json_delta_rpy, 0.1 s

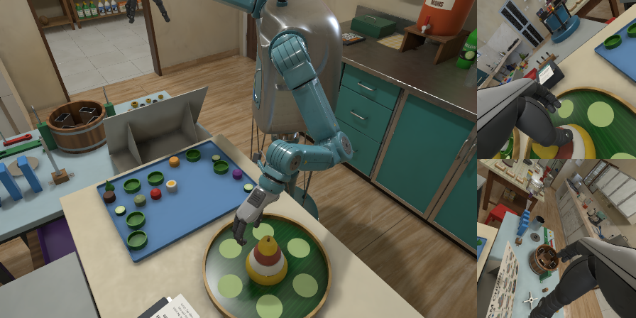R 504 35 479, 0 0 -100, 100 0 0, 96, tips 15 -12 123, 21 106 124, 4 106 125. L 201 635 128, 1 1 -100, -69 -72 -2, 45, tips 15 -17 124, 21 -77 126, 4 -77 125. Base. Camera 240 1146 813, -2 -76 -65, -100 3 0

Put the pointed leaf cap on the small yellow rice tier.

{"left": {"position": {"x": 18.2, "y": -14.3, "z": 0.1}, "rotation": {"roll": 0.0, "pitch": 0.1, "yaw": -0.8}, "grip": 0.38, "index": {"index_x": 0.0, "index_y": 1.4, "index_z": 0.4}, "middle": {"middle_x": -0.1, "middle_y": 2.1, "middle_z": 0.4}}}
